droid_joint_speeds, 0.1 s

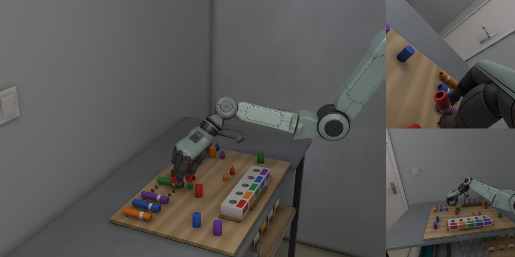R joints -28 22 79 32 -65 -65, 603 403 97, 28 12 -95, 9 98 15, 8, tips 20 37 148, 21 75 150, 8 54 76, -14 51 68. Torso joints 700. Base. Camera -293 1582 899, 54 -74 -39, -81 -59 0

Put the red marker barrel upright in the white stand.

[0.02, -0.14, 0.28, 0.05, -0.24, 0.72, 1.00, -0.008, -0.030, 0.010, -0.011, 0.034, 0.012, 0.000, 0.000, 0.000, 0.000, 0.000, 0.000, 0.000, 0.000, 0.000, 0.00]
